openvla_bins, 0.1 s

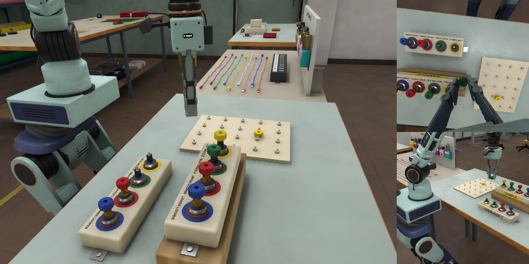R -17 -62 632, 4 89 45, -10 -45 89, 24. Base. Camera 1277, -3 -89 -46

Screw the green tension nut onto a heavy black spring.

112 136 121 128 138 132 1 128 128 128
